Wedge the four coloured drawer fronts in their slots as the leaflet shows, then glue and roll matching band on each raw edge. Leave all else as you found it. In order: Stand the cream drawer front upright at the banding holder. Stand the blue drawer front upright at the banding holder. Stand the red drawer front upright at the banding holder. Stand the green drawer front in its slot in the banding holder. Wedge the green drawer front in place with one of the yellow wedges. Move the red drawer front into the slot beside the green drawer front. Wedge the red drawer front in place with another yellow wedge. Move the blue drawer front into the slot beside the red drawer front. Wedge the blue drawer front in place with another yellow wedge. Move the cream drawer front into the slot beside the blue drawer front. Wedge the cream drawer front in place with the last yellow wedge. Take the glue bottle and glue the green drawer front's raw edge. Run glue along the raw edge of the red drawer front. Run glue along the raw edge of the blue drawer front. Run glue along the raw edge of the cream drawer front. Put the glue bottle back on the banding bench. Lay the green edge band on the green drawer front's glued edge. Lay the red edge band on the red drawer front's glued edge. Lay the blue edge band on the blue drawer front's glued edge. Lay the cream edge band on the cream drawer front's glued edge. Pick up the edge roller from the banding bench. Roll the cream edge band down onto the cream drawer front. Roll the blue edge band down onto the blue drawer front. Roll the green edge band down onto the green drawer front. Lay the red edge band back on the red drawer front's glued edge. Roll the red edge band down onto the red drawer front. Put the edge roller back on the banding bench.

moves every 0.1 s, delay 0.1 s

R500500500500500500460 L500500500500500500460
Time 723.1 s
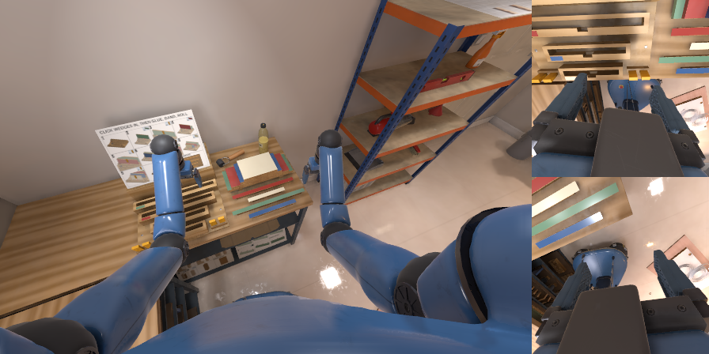C555 R561678373500600500599500515094e559643296 L426673361500600500599500515094e441639286

R497499493504497501460 L504502501501504501460
R492497481510492502460 L510506504502510503460
R487495467513487503460 L516511506504516506500
R483492456512482504460 L521514508506521507460
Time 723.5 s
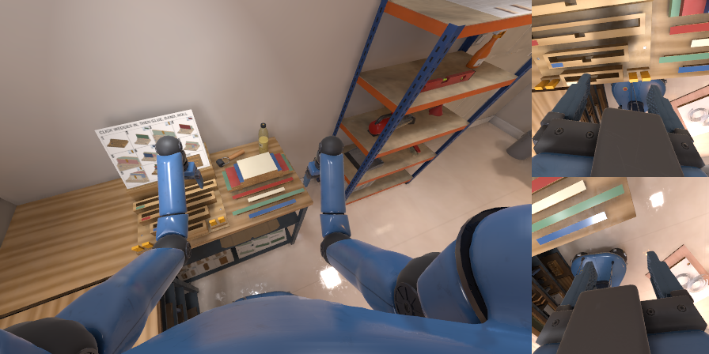C555 R558677367498599510597500523068e559647289 L429675362497600502600503505077e442639285

R481492451509480505500 L524515509506523508460
R480493450508480505500 L525515510506523508460
R480493450506480505500 L525516512506524508460
R479493450504480506500 L525516512506524508500
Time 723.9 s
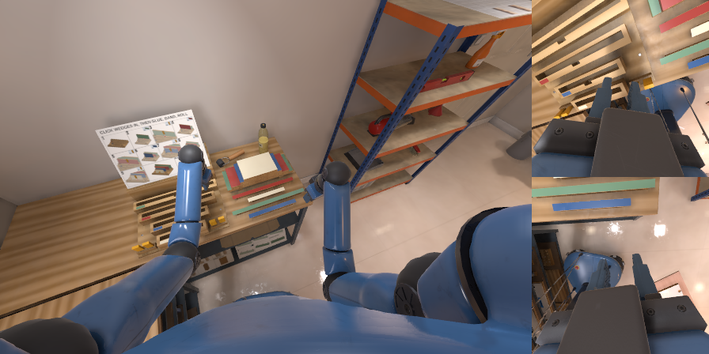C554 R550674346486596522586501551035e558654265 L439682367488598514594516471019e449642282

R479494450505480506500 L525516512506523508500
R479493449507480506500 L525516511506523508500
R482493455507483505500 L525515511506524508500
R487495466506487504500 L526515510506524507500
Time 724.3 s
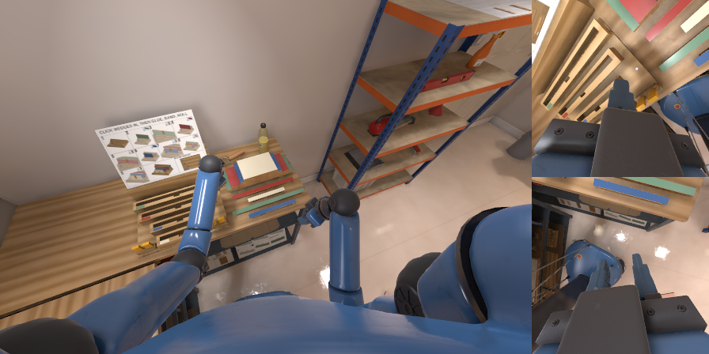C555 R540670321470592525565501576035e558654236 L452690373483594530571533438000e455645276

R492497480503492503500 L526515511506524507500
L526516512506524508500
L526516512506523508500
L526516512506523508500
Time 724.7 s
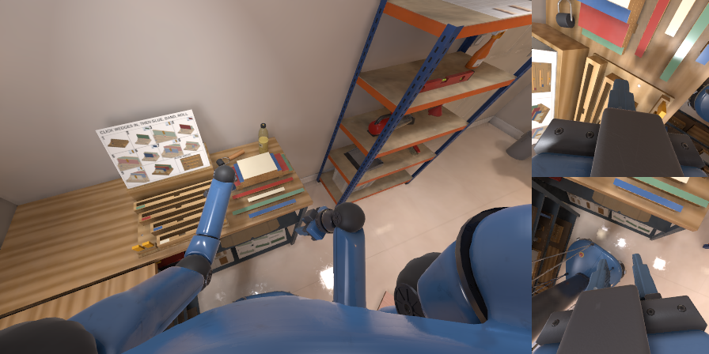C554 R538669317466590526560500580035e558652230 L462696377485589542544544422000e457646274

L523513510505520506500
R500500499 L518509506504516505500
L510505503503510503500
L504502501
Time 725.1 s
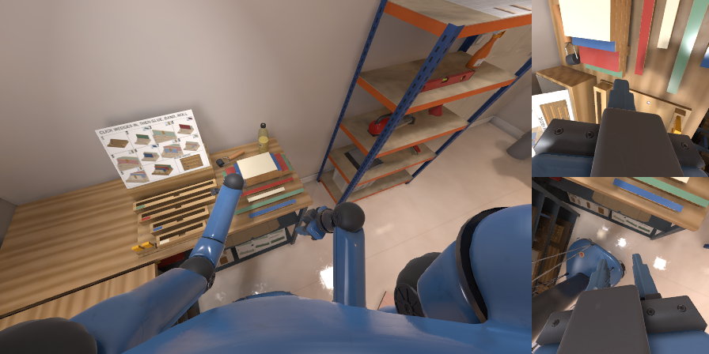C555 R538670316466590525560500580035e558653230 L471702381490585552517553417000e459647272

hold
hold
hold
B502499501
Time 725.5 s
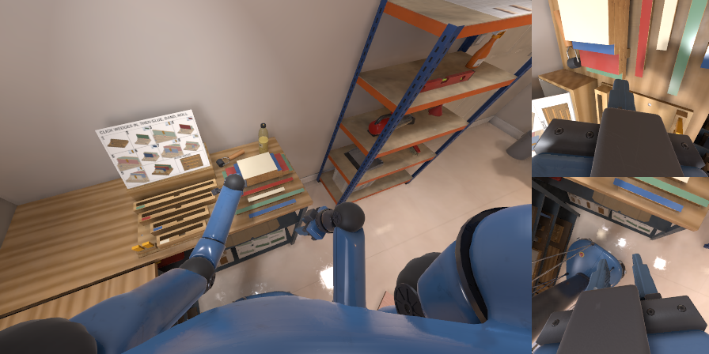C555 R538670316466590525560500580035e558653230 L472702381490585552515553417000e460647272

B505495502
B510489504
B516484507
B521480509
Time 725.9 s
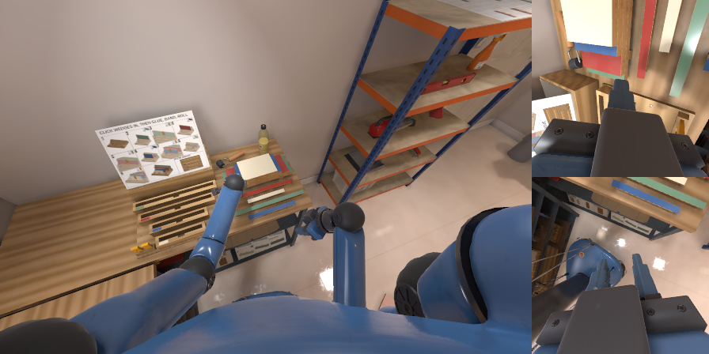C554 R538669317466590526560500580035e558653231 L472701382491584553516553417000e460647273

B525476511
B529472513
B532469514
B534467515
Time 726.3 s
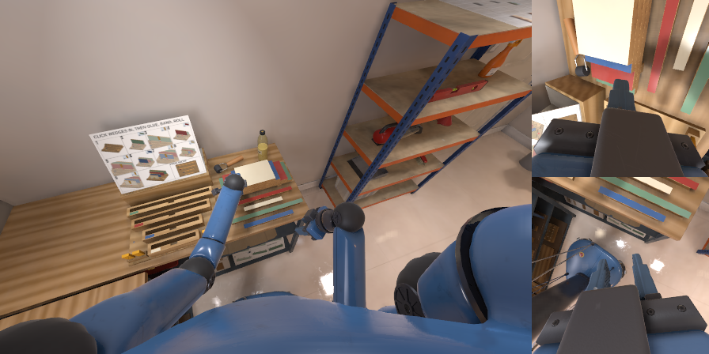C554 R538669317466590525560500580035e556653228 L472702381490585552516553417000e458647271

B536466516
B537465516
B537464516
B537464517
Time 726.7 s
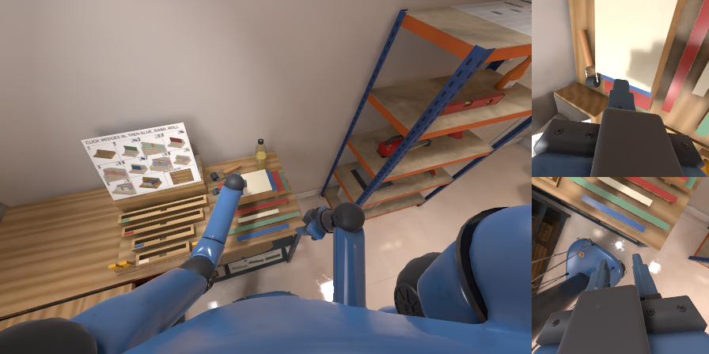C554 R538669317466590525560500580035e556653228 L472702381490585552516553417000e458647271

B537465516
B535467515
B532469514
B529472513
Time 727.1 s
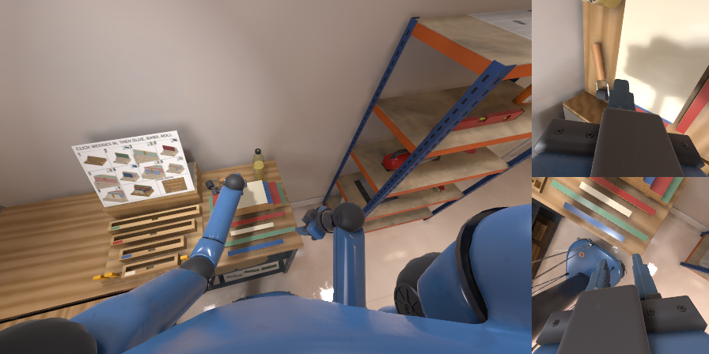C555 R538670316466590525560500580035e557652230 L472702381490585552516553417000e459647272

B525475511
B521480509
B516484508
B512489506
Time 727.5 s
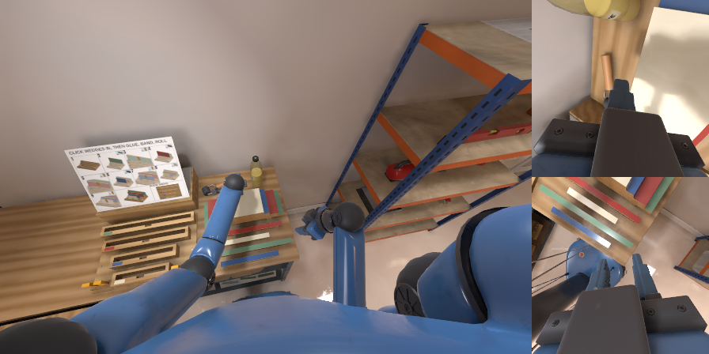C555 R538670316466590525560500580035e557652230 L471702381490585552516553417000e459647272

B506493503
hold
hold
hold
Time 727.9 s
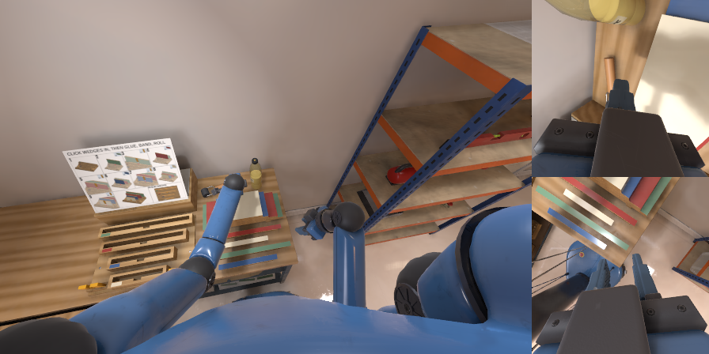C555 R538670316466590525560500580035e557652230 L472702381490585552516553417000e459647272

hold
hold
hold
R501502501 L500502501
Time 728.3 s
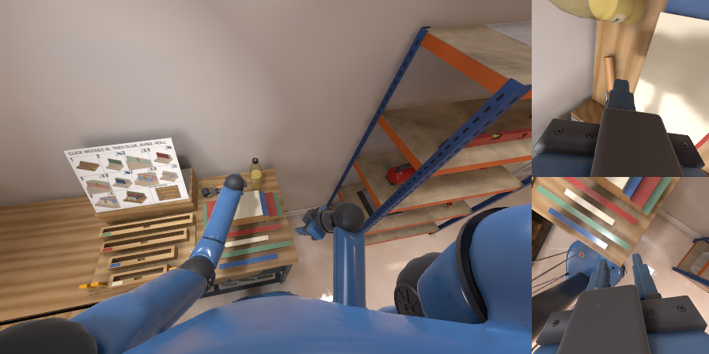C554 R538669317466590525560500580035e558653230 L472702381490585552516553417000e460647273

R500507500e500507500 L500507500e500507500
R499514499e500516501 L500513499e500515500
R499517499e500520501 L500517499e500520500
R500514500e500516501 L500515500e500516500
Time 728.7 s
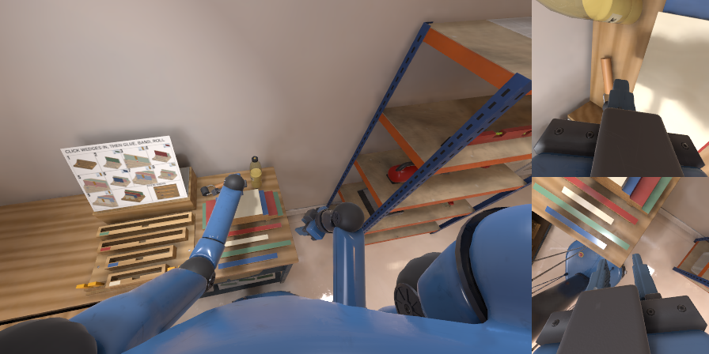C554 R538670317466590525560500580035e558651230 L472702381490585552516553417000e460645273

R500508500e500509500 L500508500e500509500
L500502500
hold
hold
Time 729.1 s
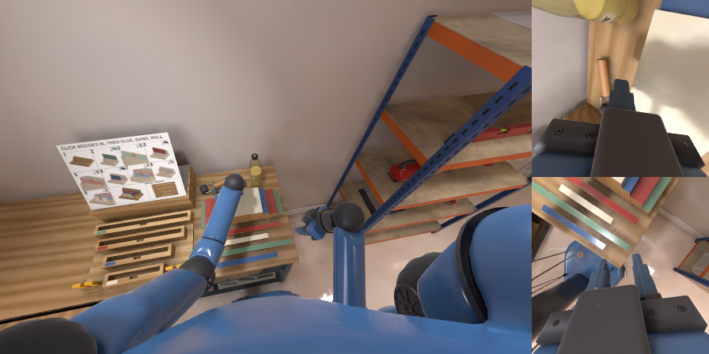C555 R538669316466590525560500580035e558653230 L472702381490585552516553417000e460647272

hold
L498514509
L497527518
L497529518
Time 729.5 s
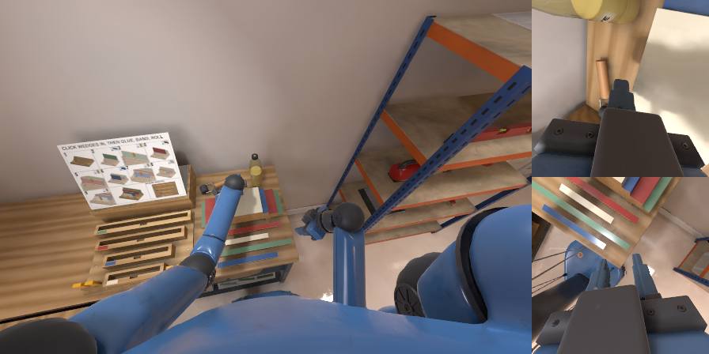C554 R538669317466590525560500580035e558653231 L471708385490585552516553417000e460644278

L498526515
L498524512
L498521508
L500513493
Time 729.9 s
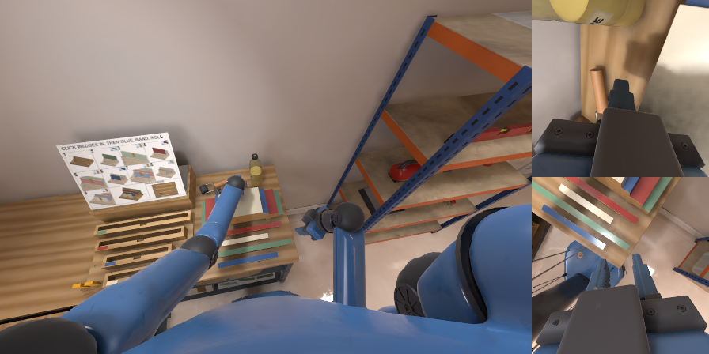C555 R538670316466590525560500580035e558652230 L470718390490585552516553417000e461639285

L504504478
L505501471
L505499470
L505493471
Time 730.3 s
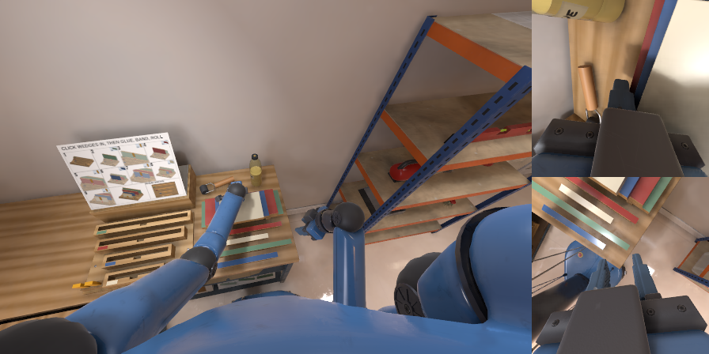C555 R538670316466590525560500580035e558652230 L471719382490585553516553417000e461643279

L506487472
L506483474
L505482474
L505481474
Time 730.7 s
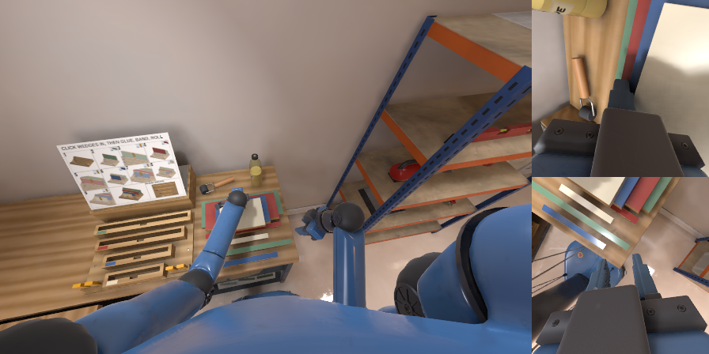C555 R538670316466590525560500580035e558652230 L474713368490585552516553417000e458651261

L505481475
L504480478
L503480480500500500540
L505483473503500501540
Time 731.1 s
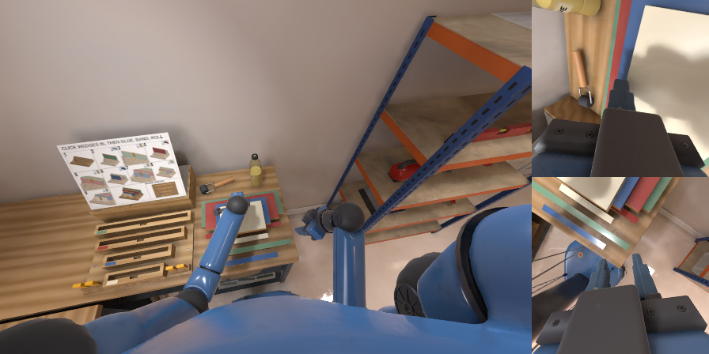C554 R538670316466590525560500580035e558652230 L476705360490585552516553417000e457653254

L508488462505500501540
L508492457506500501540
L508494456507500502536
L508495456508500502500
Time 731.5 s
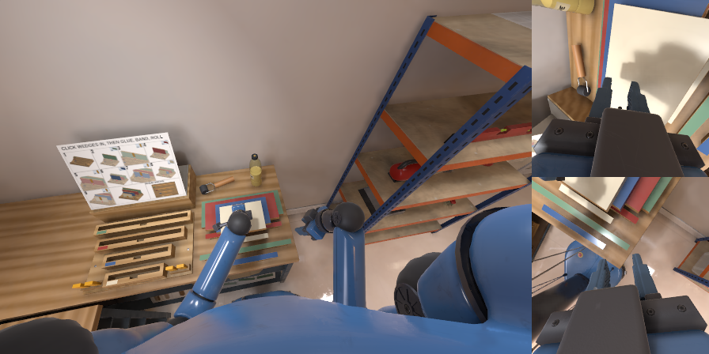C555 R538670316466590525560500580035e558652230 L479700343489580559515560421033e452655238

L508499458509500501500
L506509467512499502500
L504519478515499503500
L502522491514501503500
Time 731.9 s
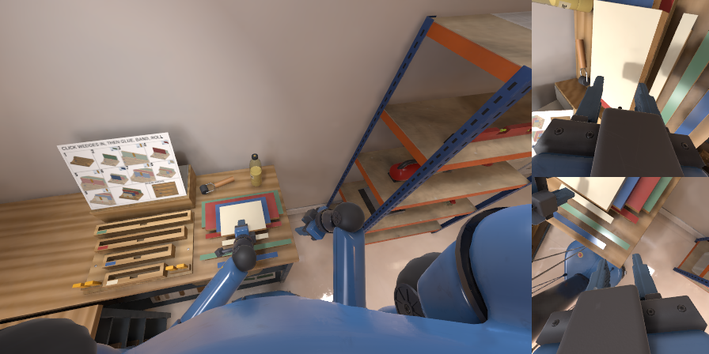C554 R538670317466590525560500580035e558653230 L482702327486569571513573433048e442654223

L500519502510501502500
L500511504505500500500
hold
L500500500500500500500
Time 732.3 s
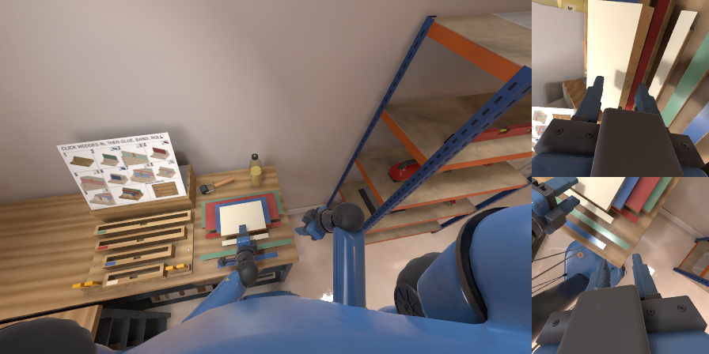C555 R538670316466590525560500580035e558652230 L482708326485559580511581442048e439653222

hold
hold
L499502504502500500500
L499505509504500501500
L499507511504500501500
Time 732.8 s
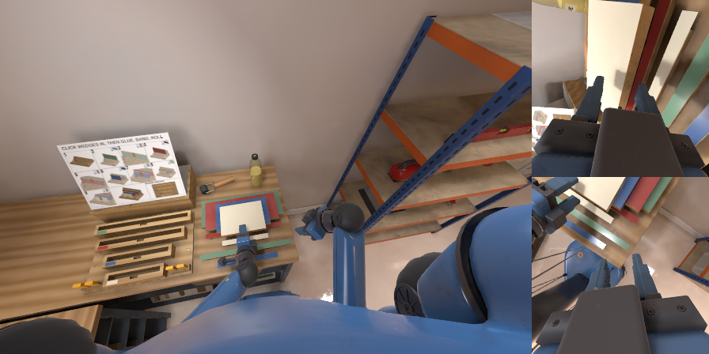C554 R538670316466590525560500580035e558652230 L482709327485557581511582444048e440653223

L498507511504500501500
L498506511504500501500
L499504510505500501500
L499495506507500501500
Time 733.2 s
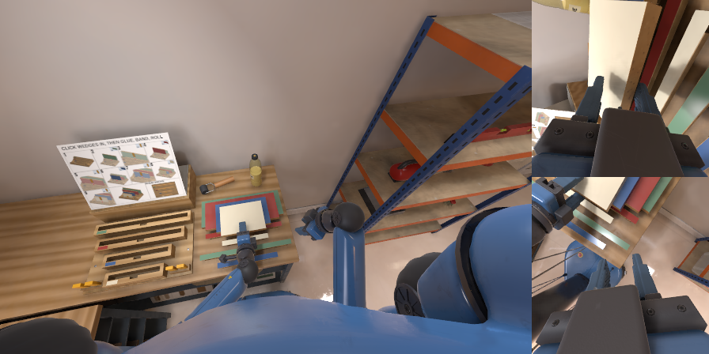C555 R538670316466590525560500580035e558652230 L481712332484552584510585449048e442654225

L499485502508500501492
L500480501507500501500
L500477502505500501460
L499477505502500501460
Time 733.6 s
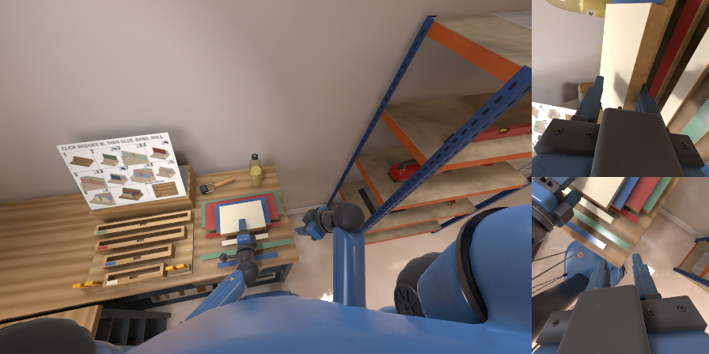C555 R538670316466590525560500580035e558652230 L481706334483542589508591459035e442654224

L499480506500500500472
L499487506495500499500
L499491506491500498500
L499489507488500498500
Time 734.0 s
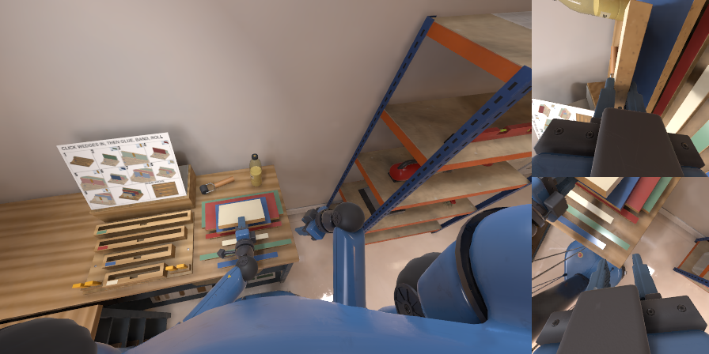C555 R538670316466590525560500580035e558652230 L481698336483546587509589455018e442654224

L498487507486500498500
L498487509484500497500
L498487511484500497500
L498487508487500498500
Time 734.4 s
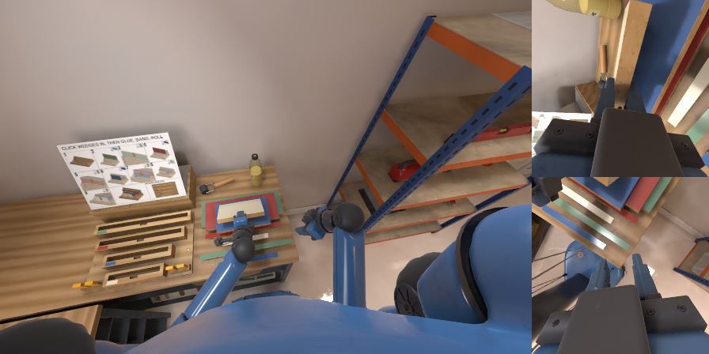C554 R538670316466590525560500580035e558652230 L480694340485563576512577438018e446654227

L497485504489500498500
L495480502487500497500
L493476500485500497500
L487478491486500497500
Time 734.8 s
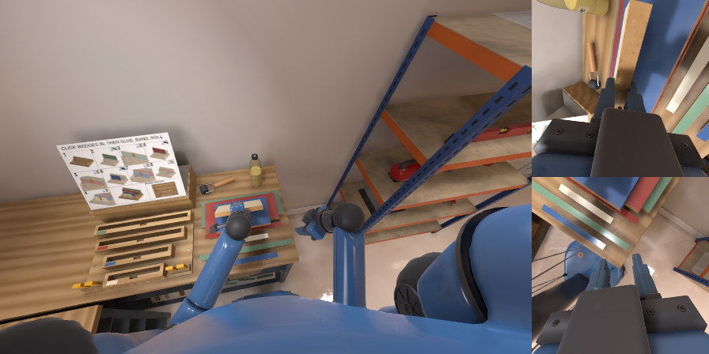C555 R538670316466590525560500580035e558652230 L478687342489579560515561422018e451655235

L480483480487500498500
L473491468490499499500
L468498460493499499500
R500499499 L466501456495500499500
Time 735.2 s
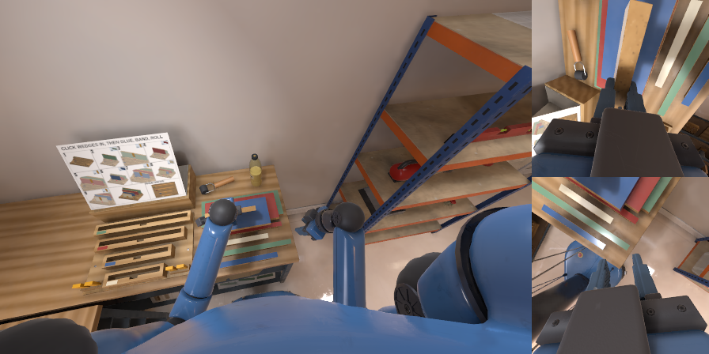C555 R538670316466590525560500580035e557652230 L470680333492590542517543411018e452655237

L466500457495500499500
L464501459495499500500
L462501462495499500500
L459501467495499500500
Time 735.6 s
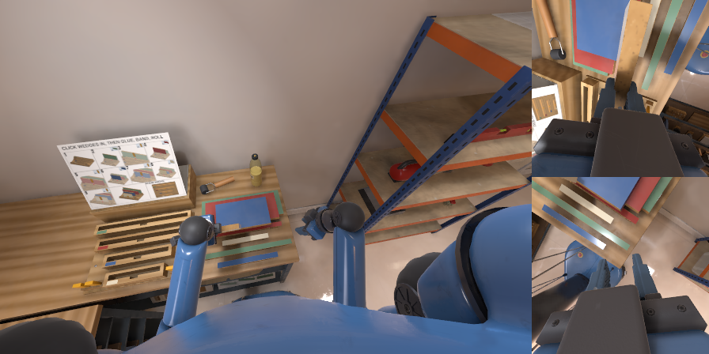C554 R538669317466590525560500580035e558653231 L455681315494594534517534408018e450654221

L455501472496500500500
L451502478497500500500
L448502483497499500500
L447502488497499501500
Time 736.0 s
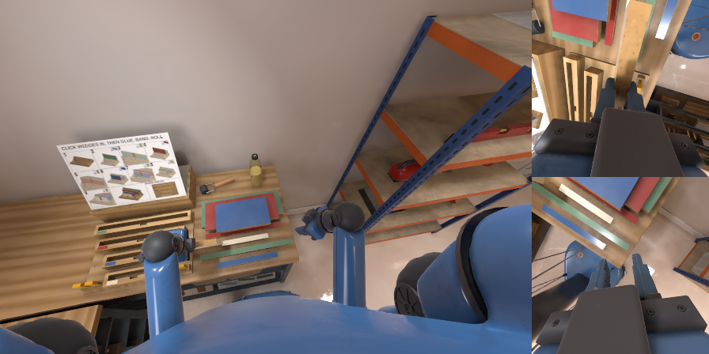C554 R538669317466590525560500580035e558653230 L432682301496596527518527405018e459652214

L447502490498499501500
L447502491498500501500
L446501491498500501500
L446501490498499500500
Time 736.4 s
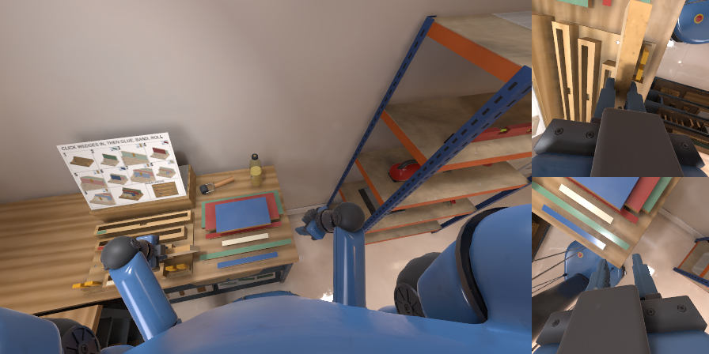C555 R538669316466590525560500580035e558652230 L412683297496597524518524405018e461654223

L446501490498499500500
L446501491498500501500
L446501491498500501500
L446501490497499500500
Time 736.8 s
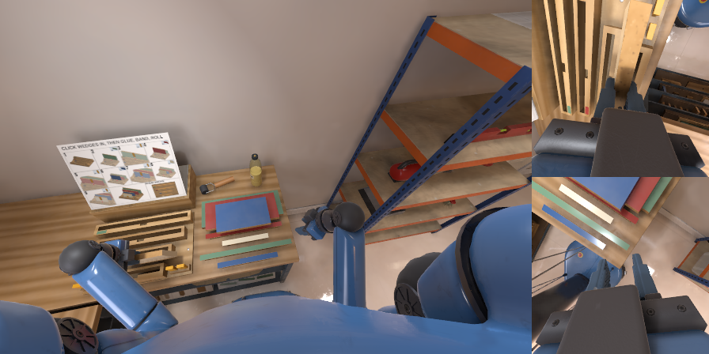C555 R538669316466590525560500580035e558653230 L389684292497598521518521404018e451655235

L447501490
L446501491498500501500
L446501491498500501500
L447500490498499500500
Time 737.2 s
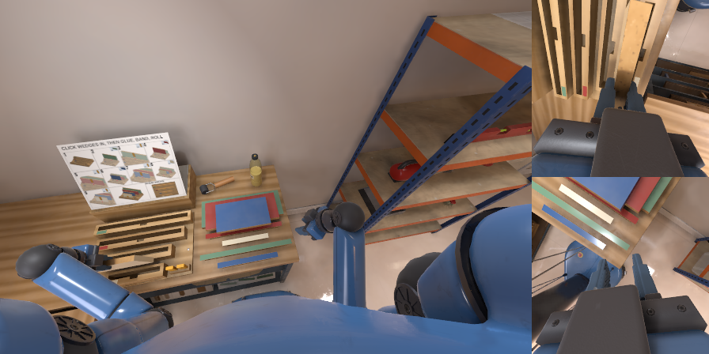C555 R538669316466590525560500580035e558652230 L366686288497598518518518403018e435653243

L449500490498499500500
L458500493498500501500
L470499495498500501500
L485499497
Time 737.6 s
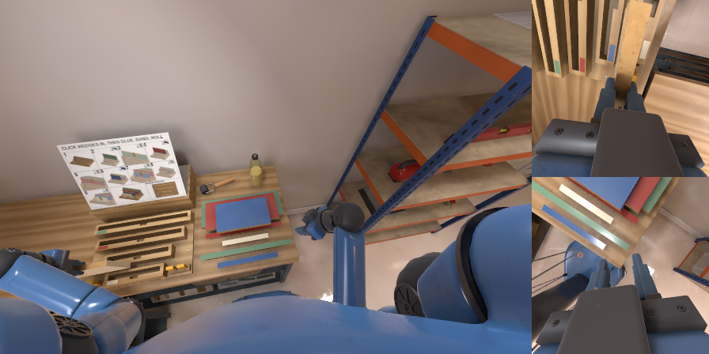C555 R538669316466590525560500580035e558652230 L343687284498599514518514403018e416647248

L496498499
hold
hold
hold
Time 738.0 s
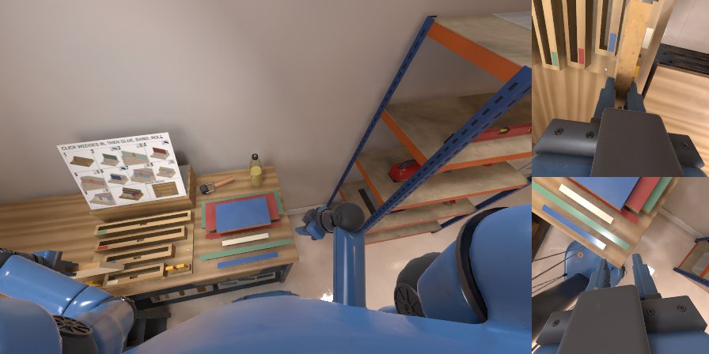C555 R538669316466590525560500580035e558653230 L340687283497599514518514403018e415646249

hold
L499502505498500499500
L498505510495500499500
L498509510493500499500
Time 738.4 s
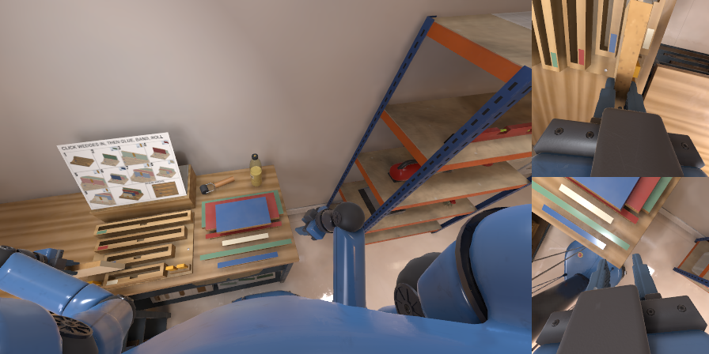C554 R538669317466590525560500580035e558653230 L340688285498599511518511402018e414646249

L499513508494500499500
L500517506495500499500
L500519504496500499500
L499517502498500500500
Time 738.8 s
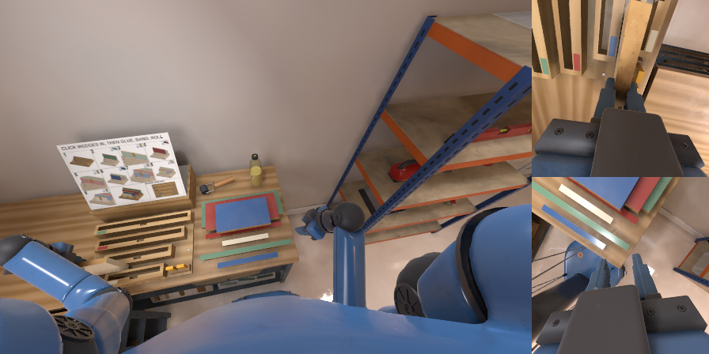C555 R538669316466590525560500580035e558652230 L340695288500600502518502402018e412644253

L500514500499500500530
L501509499
L501503500
hold
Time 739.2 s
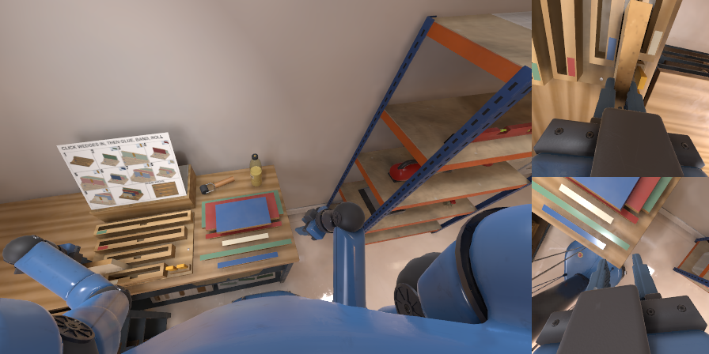C555 R538669316466590525560500580035e558653230 L339701289500600500519500402028e411643254

hold
hold
hold
hold
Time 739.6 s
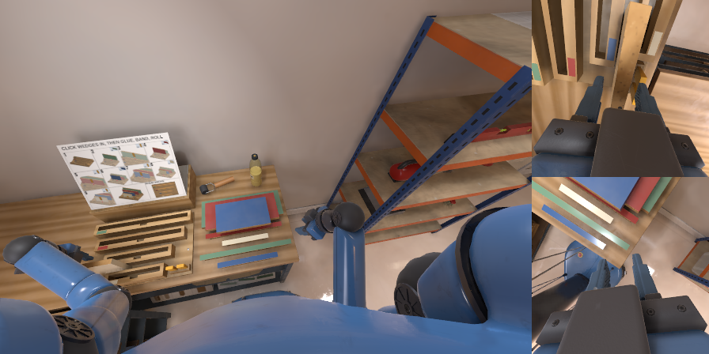C555 R538670317466590525560500580035e558652230 L339701289500600500518500402048e411644254

hold
hold
hold
L500499499
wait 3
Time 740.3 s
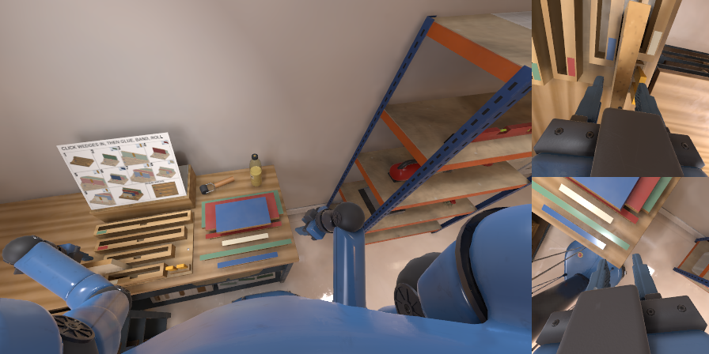C555 R538669316466590525560500580035e558653230 L339700288500600500518500402048e411644254

L501486500
L504474501501500500500
L520477505504500501500
L539486508507500502500
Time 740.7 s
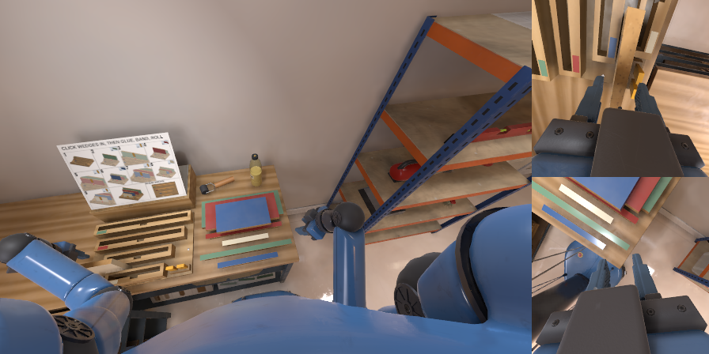C555 R538669316466590525560500580035e558653230 L341693289500600502519502402048e412644254

L549492509509500502500
L551496510510500501500
L552498510510500501500
L551499511510500501500
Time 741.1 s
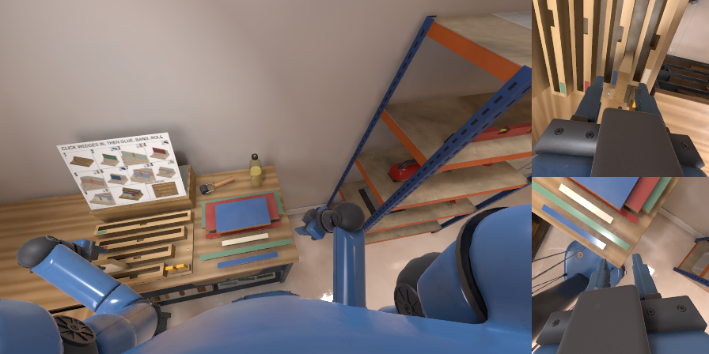C554 R538669317466590525560500580035e557653230 L365690294496598517518517403048e434653245

L551500513509500501500
L550500515508500501500
L550501516507500501500
L549501516506500501500
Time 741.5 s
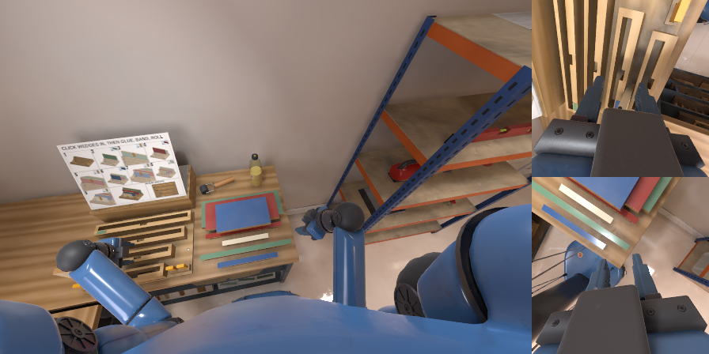C555 R538669317466590525560500580035e558653230 L387690300494596529518530406048e451655235

L549501517506500501500
L549502518506501500500
L549502518506501500500
L548501517506500501500
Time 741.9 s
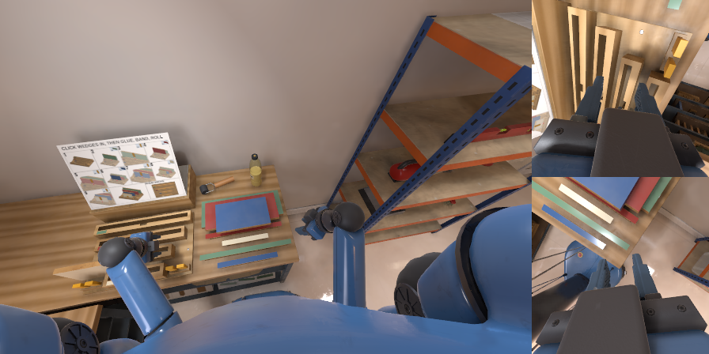C555 R538669317466590525560500580035e558653230 L406691307493593536517537409048e459654227

L548501517506500501500
L548502518506500500500
L549502518507500500500
L549503518507500501500
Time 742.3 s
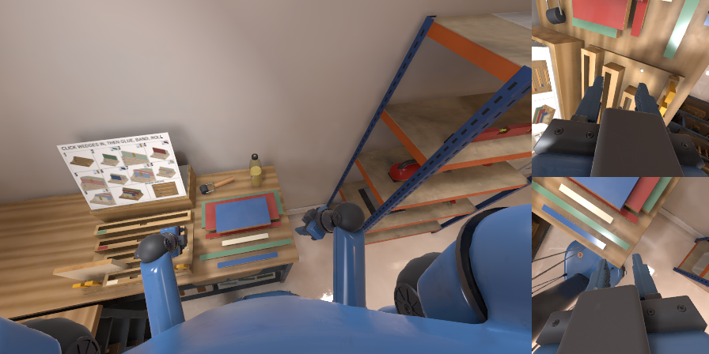C554 R538669317466590525560500580035e558653230 L431691316491589545517546413048e457652213

L548506518508500501500
L548510518509501501500
L547514517511501502500
L544518517513500502500
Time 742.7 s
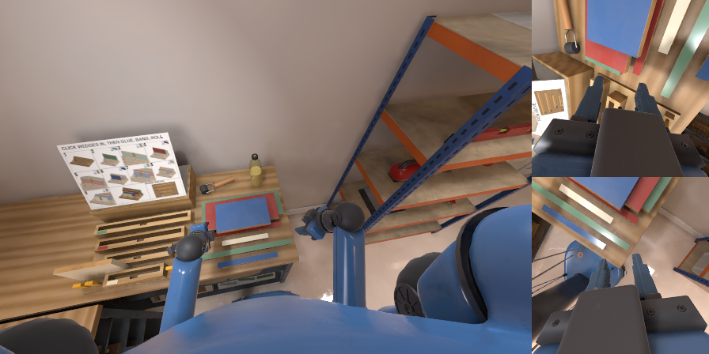C554 R538669317466590525560500580035e558653230 L449694322489583555515556419048e450652210

L542523516515500502500
L541526515516500503500
L541527515516500503500
L540526514516501503500
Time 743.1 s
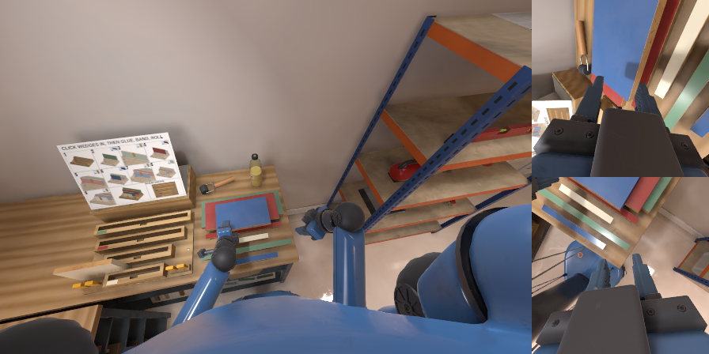C554 R538669317466590525560500580035e558653230 L468705329485568572513574434048e442652214

L533522511513501502500
L523515507510501501500
L512507504
L504502501
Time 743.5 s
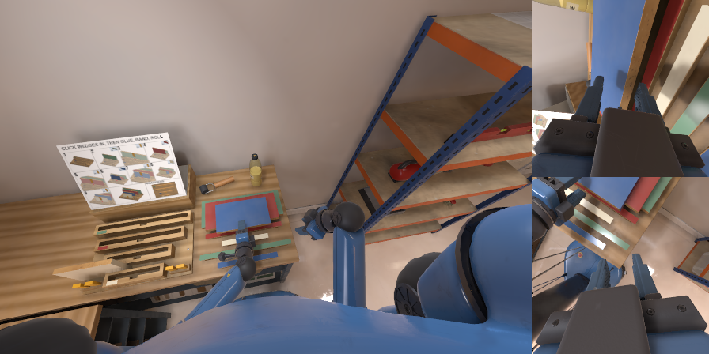C555 R538670316466590525560500580035e557652230 L481713333484553584509585448048e443654225

hold
L499500499500500500500
hold
hold
